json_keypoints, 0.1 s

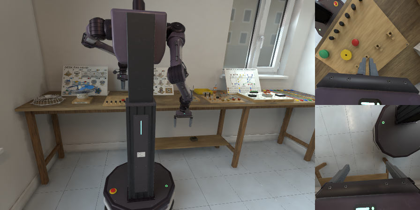R 119 -337 641, 0 0 -100, 0 100 0, 110. L 476 124 858, -3 3 -100, 79 62 -1, 9. Base. Camera -987 46 1184, 94 -15 -31, -15 -99 3
{"right": {"points": [119.0, -336.6, 761.5, 118.7, -401.5, 641.5, 118.7, -271.5, 641.5]}, "left": {"points": [479.0, 121.0, 978.0, 486.9, 133.0, 858.0, 464.4, 115.3, 858.1]}, "base": [0.0, 0.0, 0.000]}

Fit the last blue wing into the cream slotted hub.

{"right": {"points": [118.8, -336.7, 761.5, 118.6, -401.7, 641.5, 118.6, -271.7, 641.5]}, "left": {"points": [491.6, 64.2, 965.4, 495.0, 78.3, 845.4, 479.8, 53.8, 845.6]}}
